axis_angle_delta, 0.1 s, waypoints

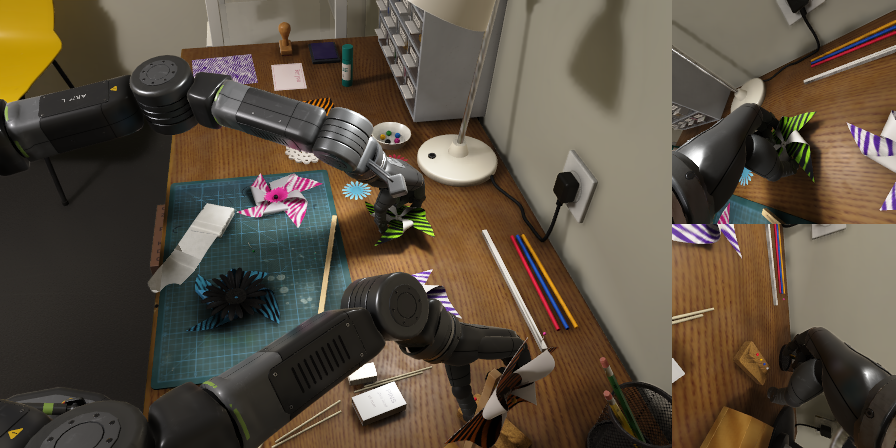R 793 -304 813, 28 -55 -79, 89 45 0, 38, tips 15 10 124, 16 83 125, 6 43 75, -10 40 66, -22 39 60. L 780 73 785, 0 0 -100, -92 -38 0, 28, tips 15 -17 124, 15 -77 126, 6 -44 72, -10 -40 65, -21 -40 58. Camera 520 -628 1454, 16 72 -68, 98 -22 0

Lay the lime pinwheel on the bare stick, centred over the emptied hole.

right position: 0.0 0.0 0.0; rotation: -0.78 0.57 -0.24 0.1; gripper: 3.8; thumb: 0.0 0.1 0.0; index: 0.0 0.0 0.0; middle: 0.0 -0.1 -0.1; ring: 0.0 -0.1 -0.1; little: 0.1 -0.1 -0.1
left position: -2.8 1.3 2.8; rotation: 0.02 0.00 -1.00 8.2; gripper: 2.7; thumb: 0.0 0.0 0.0; index: 0.0 0.1 0.0; middle: 0.0 0.0 0.0; ring: 0.0 0.0 0.0; little: 0.0 0.0 0.0
